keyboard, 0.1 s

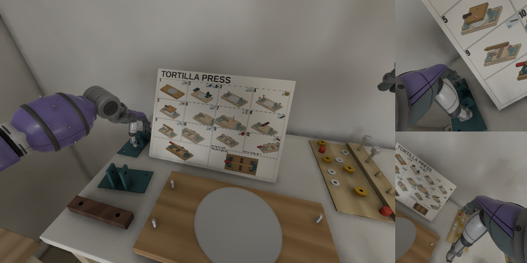R 276 101 203, 0 100 0, 25 0 97, 96, tips 15 -12 123, 21 106 124, 4 106 125, -13 107 122. L -211 411 524, 0 100 0, -26 0 -97, 66, tips 15 -6 124, 23 -87 126, 6 -88 125, -10 -40 66. Base. Camera 447, 0 59 81, 100 0 0

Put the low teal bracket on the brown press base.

L> x6 thumb 0 -3 0 index 0 2 0 middle 0 2 0
